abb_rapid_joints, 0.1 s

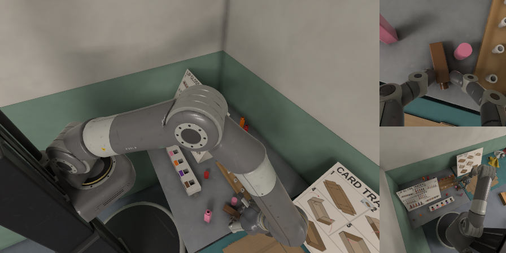R joints 57 57 -6 89 7 72 -96, 371 -388 26, 9 49 -87, 100 -8 5, 20, tips 0 -23 176, 30 114 165, 0 20 177, -30 114 165. Torso joints 807. Base. Camera 47 -483 831, 47 51 -72, 71 -70 -3
MoveAbsJ [56.9,57.2,-5.9,89.2,6.7,71.9,-95.8], vmax, fine, tool0;
g_MoveTo 19.6;
Set_thumb [0.0,-23.0,175.6];
Set_index [30.3,113.7,165.4];
Set_middle [0.0,19.8,177.5];
Set_ring [-30.3,114.1,165.2];
Set_torso [807.4];
Set_base [0.0,0.0,0.0];

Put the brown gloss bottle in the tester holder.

g_MoveTo 4.8;
Set_thumb [0.0,-19.9,174.6];
Set_index [30.3,105.7,170.5];
Set_middle [0.0,13.3,176.0];
Set_ring [-30.3,106.2,170.2];
Set_base [0.2,0.0,0.0];
